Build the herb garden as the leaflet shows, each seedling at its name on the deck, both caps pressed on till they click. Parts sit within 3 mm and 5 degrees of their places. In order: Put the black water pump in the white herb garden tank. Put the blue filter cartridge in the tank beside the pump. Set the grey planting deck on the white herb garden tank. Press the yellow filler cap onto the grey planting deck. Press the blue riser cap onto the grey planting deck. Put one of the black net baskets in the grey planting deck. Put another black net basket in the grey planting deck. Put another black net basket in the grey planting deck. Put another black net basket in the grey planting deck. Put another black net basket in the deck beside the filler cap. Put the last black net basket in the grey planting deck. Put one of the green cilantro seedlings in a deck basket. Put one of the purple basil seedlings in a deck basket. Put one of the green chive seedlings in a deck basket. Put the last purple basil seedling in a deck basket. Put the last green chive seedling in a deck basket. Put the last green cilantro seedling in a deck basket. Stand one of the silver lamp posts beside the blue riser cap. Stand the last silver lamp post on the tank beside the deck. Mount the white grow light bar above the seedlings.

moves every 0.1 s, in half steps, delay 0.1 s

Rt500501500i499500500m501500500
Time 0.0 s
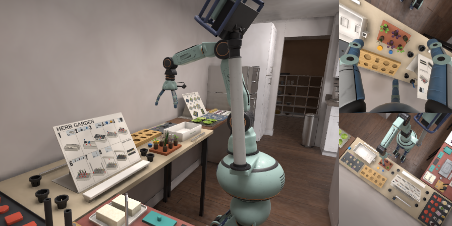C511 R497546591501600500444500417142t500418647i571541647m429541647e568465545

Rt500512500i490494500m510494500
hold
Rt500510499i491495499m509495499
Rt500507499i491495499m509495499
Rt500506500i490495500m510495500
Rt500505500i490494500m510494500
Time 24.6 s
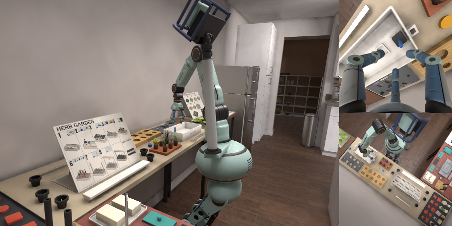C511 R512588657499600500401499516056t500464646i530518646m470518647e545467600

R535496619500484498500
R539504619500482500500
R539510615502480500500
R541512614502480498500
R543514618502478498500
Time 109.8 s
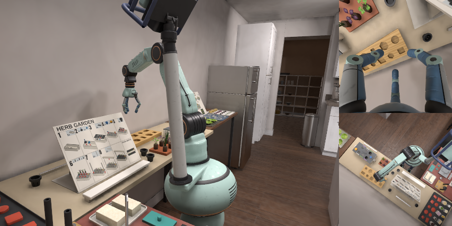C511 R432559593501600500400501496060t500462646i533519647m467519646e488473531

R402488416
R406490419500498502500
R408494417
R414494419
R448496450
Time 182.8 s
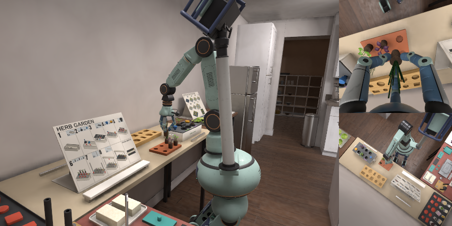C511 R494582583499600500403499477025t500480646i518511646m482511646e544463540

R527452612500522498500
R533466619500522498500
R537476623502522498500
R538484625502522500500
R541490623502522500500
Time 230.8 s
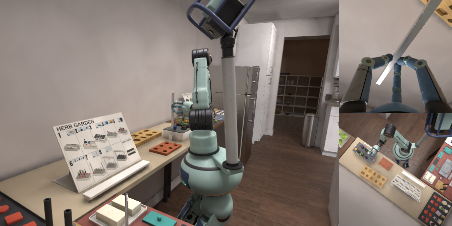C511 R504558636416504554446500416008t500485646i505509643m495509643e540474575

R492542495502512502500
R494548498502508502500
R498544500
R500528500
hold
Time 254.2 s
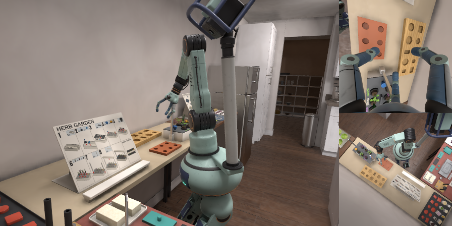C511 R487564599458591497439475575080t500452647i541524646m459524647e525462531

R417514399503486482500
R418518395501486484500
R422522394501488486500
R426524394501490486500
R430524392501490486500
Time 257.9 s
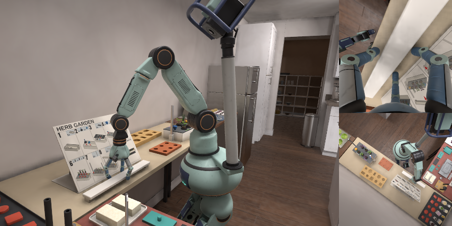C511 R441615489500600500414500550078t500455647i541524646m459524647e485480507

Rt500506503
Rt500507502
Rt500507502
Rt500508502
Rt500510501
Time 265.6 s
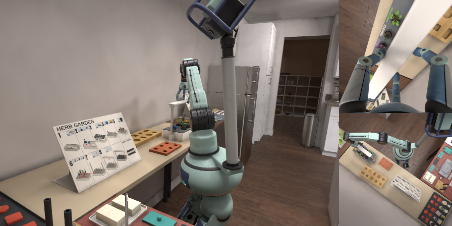C511 R527552678502600497416504555074t500465654i542527647m458527647e528489593

Rt500479493i519509500m481509500
Rt500479494i516507500m484507500
Rt500488496i507503499m493503499
Rt500498499i498498499m502498499
Rt500502500i494496500m506496499
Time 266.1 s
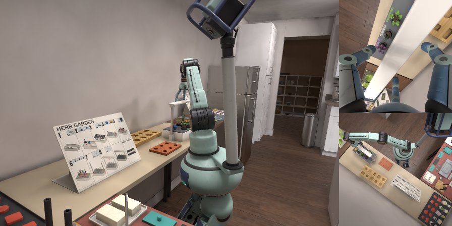C511 R527553678502600497416504555115t500442646i560535647m440535647e528489593

Rt500502500i493495500m507495500
Rt500502500i492495500m508495500
Ri493496500m507496500
hold
hold
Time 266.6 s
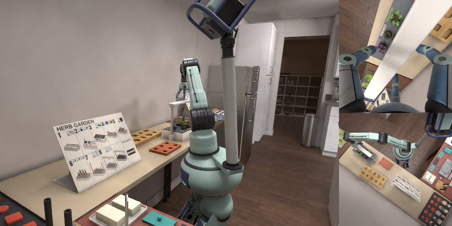C511 R527553678502600497416504555097t500445646i550528646m450528647e528489593

hold
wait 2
R500484498
R500458498
R501440482
R506434452
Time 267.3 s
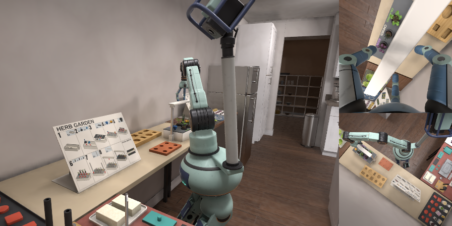C511 R527548678502600497416504555094t500445646i548528647m452527646e528489593

R510436425
R511446407
R511460409
R510468419
R506478442
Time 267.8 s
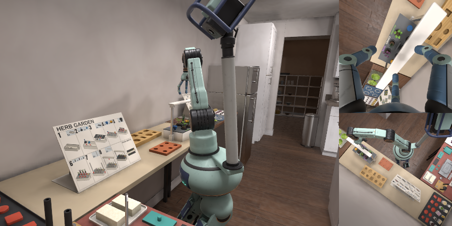C511 R530533658502600498416503555094t500445646i548528647m452527646e528474573

R504490474
R500498496
hold
hold
R500500500
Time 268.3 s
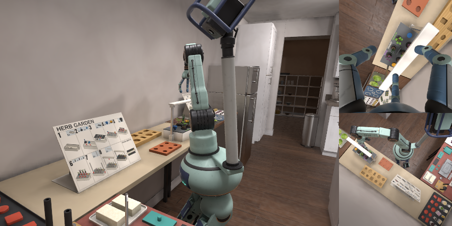C511 R530530650502600497416504555094t500445646i548528647m452527646e528470565

hold
hold
hold
hold
hold
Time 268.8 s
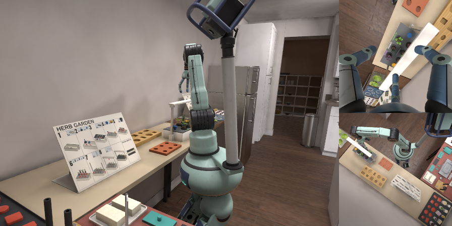C511 R530530650502600497416504555094t500445646i548528647m452527646e528470566

hold
hold
hold
hold
hold
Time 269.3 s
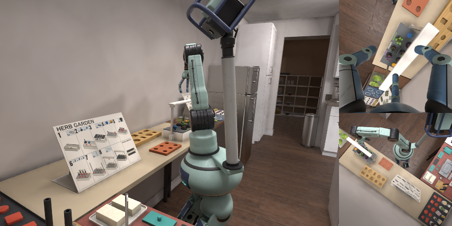C511 R530530650502600497416504555094t500445646i548528647m452527646e528470566

done
